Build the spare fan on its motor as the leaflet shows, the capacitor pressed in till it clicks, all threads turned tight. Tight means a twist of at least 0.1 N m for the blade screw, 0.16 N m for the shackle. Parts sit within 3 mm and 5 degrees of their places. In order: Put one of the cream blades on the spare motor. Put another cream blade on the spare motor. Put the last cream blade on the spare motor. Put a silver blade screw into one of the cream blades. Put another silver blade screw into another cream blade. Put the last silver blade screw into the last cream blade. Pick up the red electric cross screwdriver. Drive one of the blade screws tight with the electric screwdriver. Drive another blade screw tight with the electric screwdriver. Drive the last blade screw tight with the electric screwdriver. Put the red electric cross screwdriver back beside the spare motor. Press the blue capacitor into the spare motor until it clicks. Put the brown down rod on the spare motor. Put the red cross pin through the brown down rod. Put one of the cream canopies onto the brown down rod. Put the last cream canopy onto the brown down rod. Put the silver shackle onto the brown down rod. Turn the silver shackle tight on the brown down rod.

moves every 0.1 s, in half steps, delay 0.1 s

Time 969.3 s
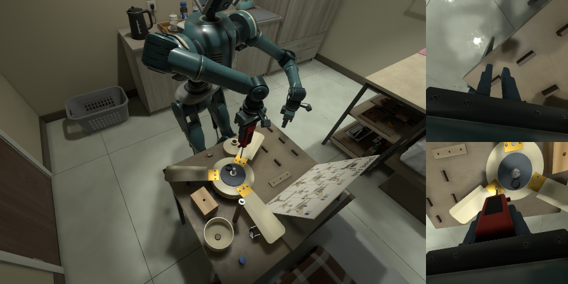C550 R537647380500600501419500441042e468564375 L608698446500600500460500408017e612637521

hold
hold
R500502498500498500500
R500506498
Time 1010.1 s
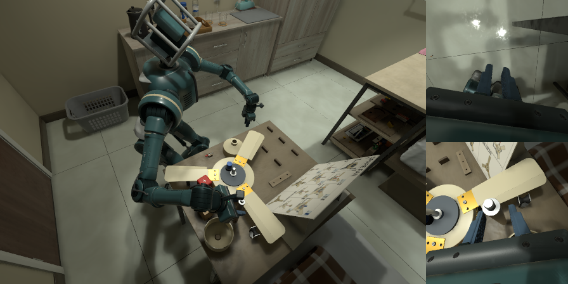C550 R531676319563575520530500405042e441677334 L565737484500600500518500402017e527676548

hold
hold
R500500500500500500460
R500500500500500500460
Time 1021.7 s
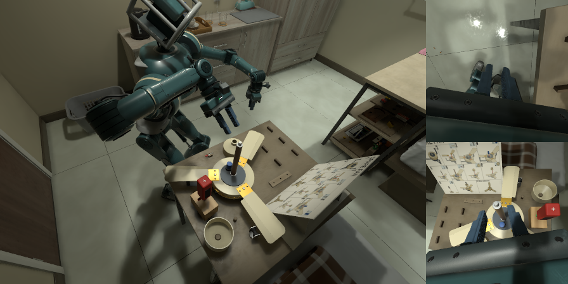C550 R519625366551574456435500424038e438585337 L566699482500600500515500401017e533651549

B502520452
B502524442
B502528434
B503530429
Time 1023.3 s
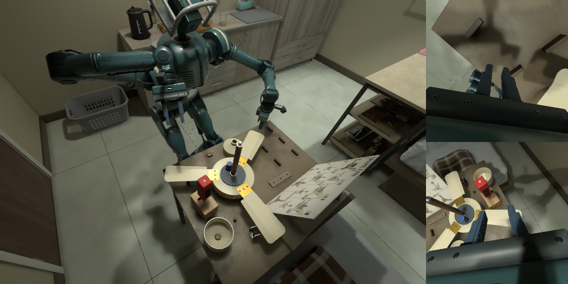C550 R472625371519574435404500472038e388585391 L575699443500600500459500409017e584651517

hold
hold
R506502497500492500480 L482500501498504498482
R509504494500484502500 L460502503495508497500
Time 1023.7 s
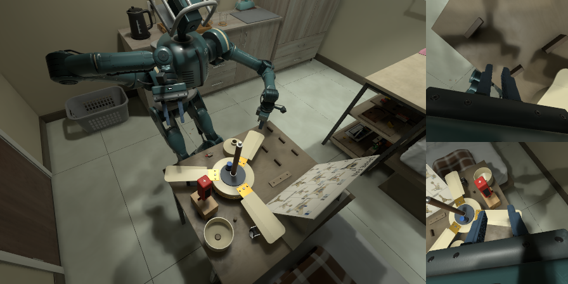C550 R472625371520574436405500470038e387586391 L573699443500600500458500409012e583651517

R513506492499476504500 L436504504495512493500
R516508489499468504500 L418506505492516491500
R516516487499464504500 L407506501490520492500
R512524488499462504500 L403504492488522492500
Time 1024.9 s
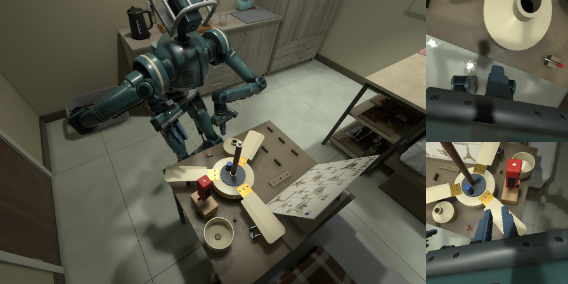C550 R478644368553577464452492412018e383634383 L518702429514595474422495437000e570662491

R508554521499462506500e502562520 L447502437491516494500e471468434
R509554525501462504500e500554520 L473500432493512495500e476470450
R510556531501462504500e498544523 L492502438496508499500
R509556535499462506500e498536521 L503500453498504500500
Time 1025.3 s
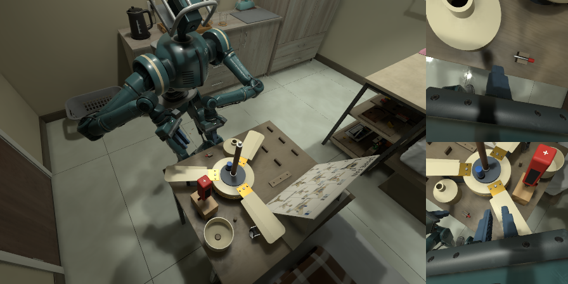C550 R480657374559579482483491402018e382651389 L509702414516593466415495447000e561657476

R512560541499462506500e497530519 L505498475
R514570544499462506500e497526517
R517582550499462504500e495522517
R518588554499462504500e497518515
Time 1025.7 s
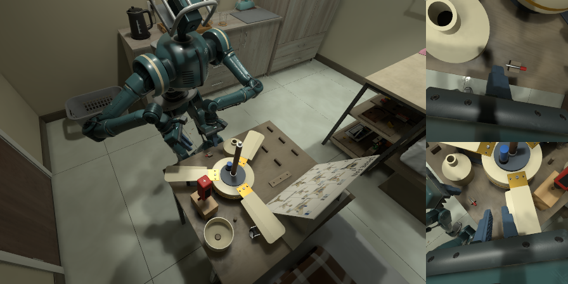C550 R483672384559581499512490401018e382656393 L509702410515593466415494447000e561656475

R517590558501462506500e502516510
R517588556501462506500
R518584543499462504500
R520578529499464504500
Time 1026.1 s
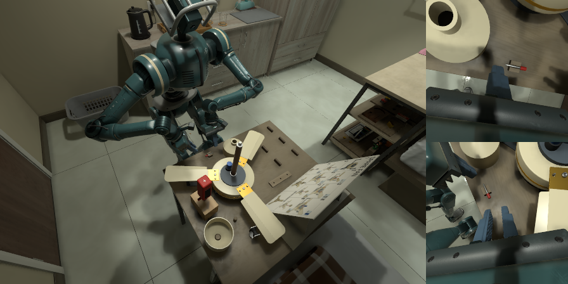C550 R487691395554583515539491409018e384660394 L509702410515593466415494447000e561656475

R517562515501472504500
R514544508500480502500
R507524503
hold
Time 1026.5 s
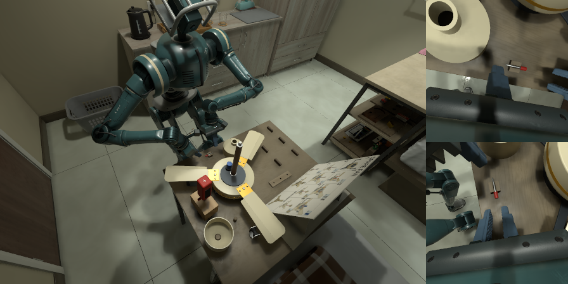C550 R490701398550583523553491416018e388665393 L509702410515593466415494447000e561656475

R500500500500500502500
hold
R500500500500500500500
hold
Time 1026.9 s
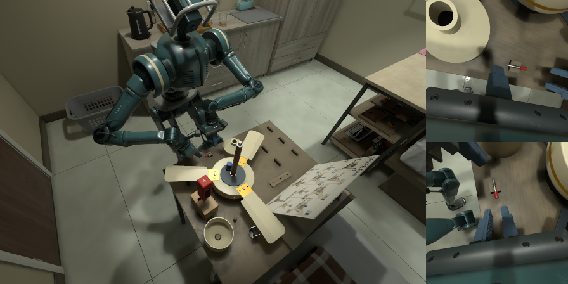C550 R490701398550584523554492416018e389665393 L509702410515593466415494447000e561656475

hold
R509504502 L499506494
R518510507 L500512488500502498500
R527520511 L501518486
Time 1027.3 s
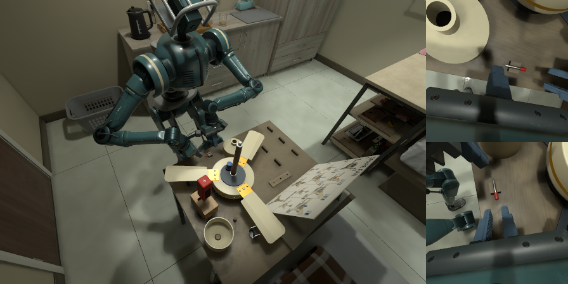C550 R491702398550584523554491416018e389665393 L509703410515593466415495447000e561656475

R529530515 L501520486
R527534511 L502522487
R520530508 L504522489
R513522506 L503520493
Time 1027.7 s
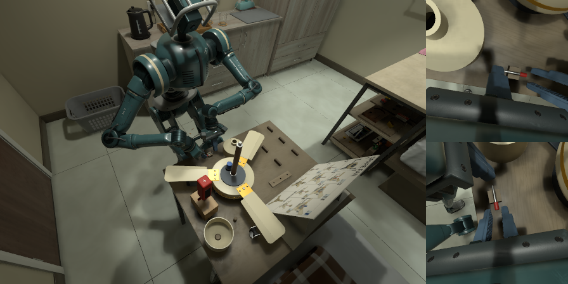C550 R497708401550584523554491416018e396673394 L510708406516592465415495448000e559658474

R507514503 L501514496
L502506498
hold
L500500500
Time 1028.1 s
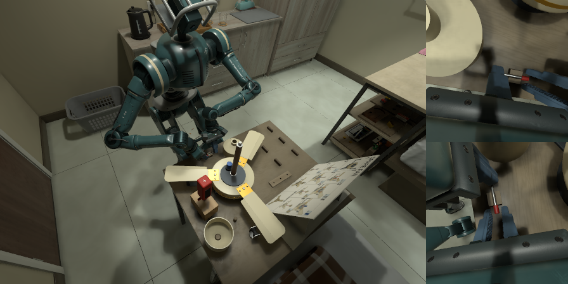C550 R498710401550584523554491416018e397674395 L510710406516593465415495448000e559659474

R500500500500500500482
hold
hold
R500500502
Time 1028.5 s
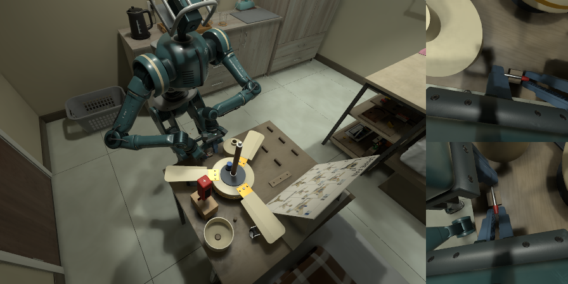C550 R498710401550584523553491416008e397674395 L510710406516592465415495448000e558659474

hold
hold
L498500498
R498500500 L493500495
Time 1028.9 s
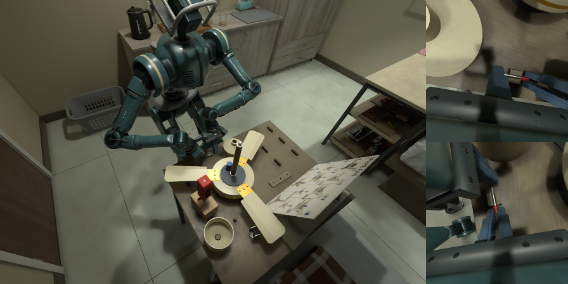C550 R498710401550584523553491416008e397674395 L510710406516592465415495448000e558659474

L488500492
R496500499 L486500490
R495500497 L479500488
R493500497 L472498483
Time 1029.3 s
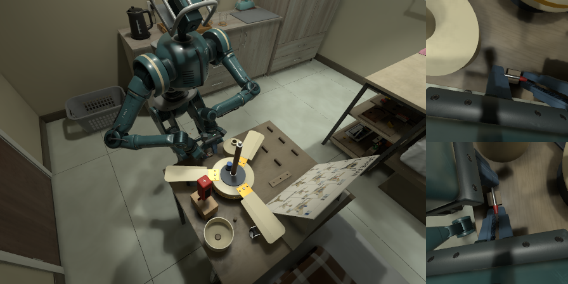C550 R498710401550584523553491416008e396674395 L509710405517593467415497447000e557659473

R493500495 L466500480
R493500495 L461500477
R493500495 L458500473
R491500496 L456500472
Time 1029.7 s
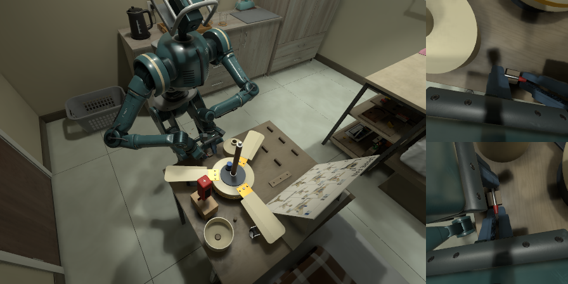C550 R498710401550584523554491416008e396673395 L509710405521593469416501446000e554658470

hold
hold
hold
L459502477
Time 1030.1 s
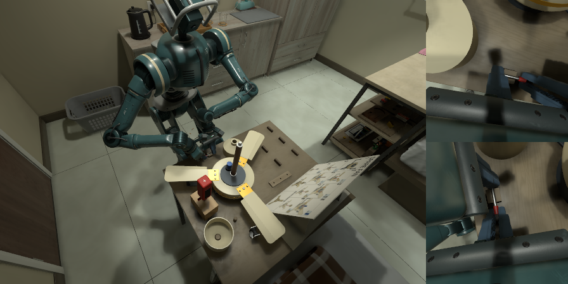C550 R497710401550584523553491416008e395673395 L508710404522593470416502446000e553658470

R498502498 L456502474
L454502474
R495502497
hold
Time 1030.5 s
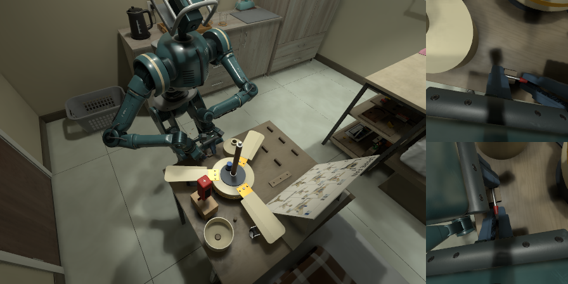C550 R497710400550584522553491416007e395672395 L508710404522593470416502446000e553658469

R495502497
hold
hold
R495502497 L461502477
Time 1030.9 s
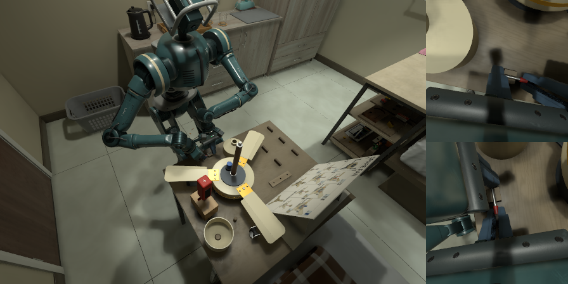C550 R497710400550584523553491416007e395672395 L508710404522593470416502446000e553658469

L468502482
L480502490
R498498498 L491500498
R500486500 L501490508
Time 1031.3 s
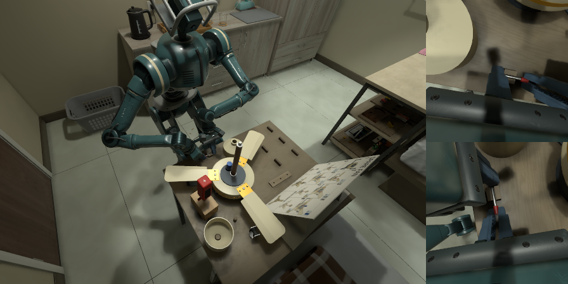C550 R496710400550584523553491416007e394672395 L508710404518593467415498448000e555658471

R502472500 L508478519
R503452495498500498500e504492487 L511458526
R499436486495500497500e501486484 L507442527
R492426467488500492500 L501424524
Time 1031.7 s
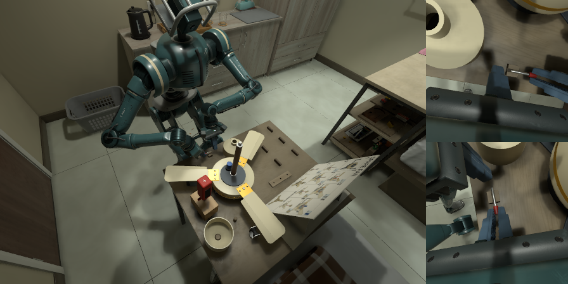C550 R496703399551583522553490416007e395671393 L509703408516593465415495448000e559657474

R484424448481500487500 L494414522
R482426434475500484500 L493412518e507456484
R485434430472500483500 L493418516e510434480
R496454427470500481500 L494434513e511428482
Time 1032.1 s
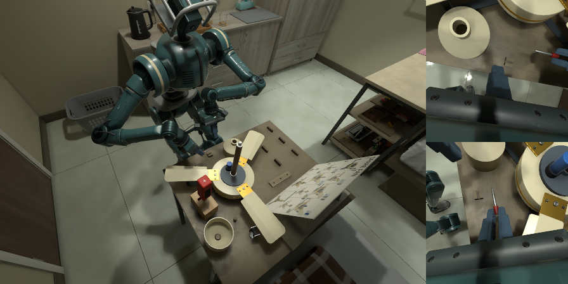C550 R493687387558581509552472419007e390662389 L508685413515592465415495448000e562650473

R509474427470500481500 L496454509e508442488
R518486425468500482500 L497478505e505466495
R527494428468500480500 L498494500
R536498432468500480500
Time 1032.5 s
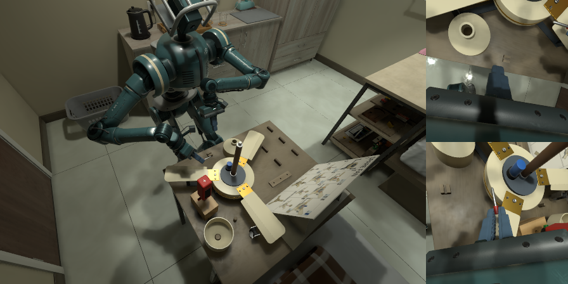C550 R496681372569572492546447428007e386659390 L508677415516592465415495448000e564638470

R547500436468500480500
R562504441468500482500e547552503
R572506450470500481500
R562504464477500484500
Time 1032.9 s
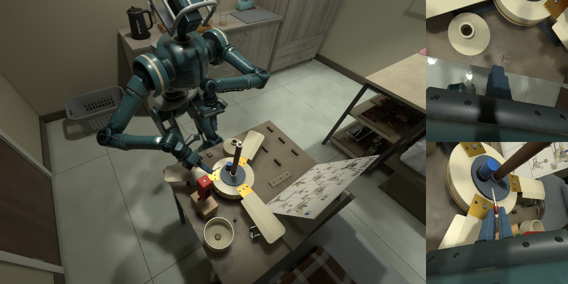C550 R509682357580554476535424446007e396670392 L508677414516593465415495448000e564637470

R544502475484500489500
R524502487
R507502497498500498500
R500500500
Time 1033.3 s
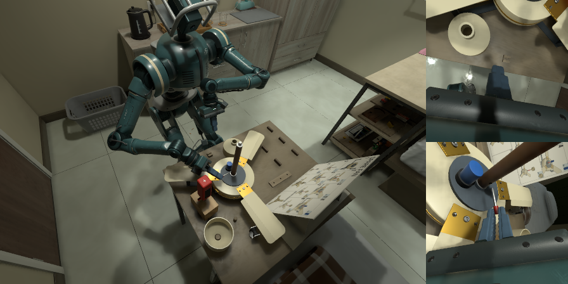C550 R516682353583548472531418452007e401674392 L508677414516593465415495448000e564637470

hold
hold
R502500502500502500500
R505502503
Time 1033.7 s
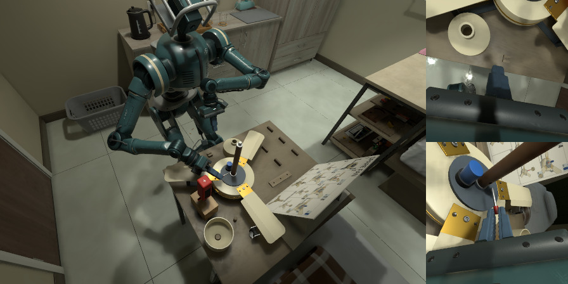C550 R516682354583548471531418452007e401674392 L508677414516593465415495448000e564637470

R507502505
R507502505500502502500
R507502505
R509502504
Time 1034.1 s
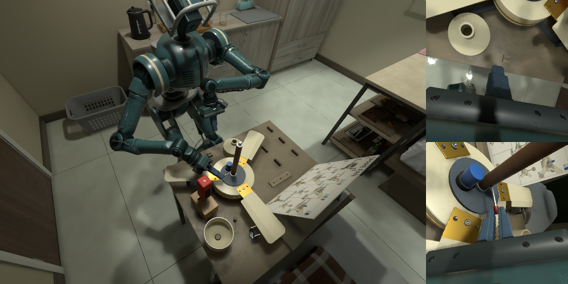C550 R517682355582549470531418451007e403676392 L508677414516593465415495448000e564637470

R509502506
R509500506
R509500506
R509500506
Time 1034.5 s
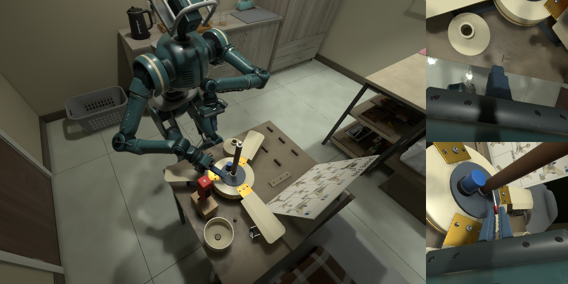C550 R519682356582549470531418451007e405677393 L508677414516593465415495448000e564637470

R509500506
R511500506
R511500506
R509500504
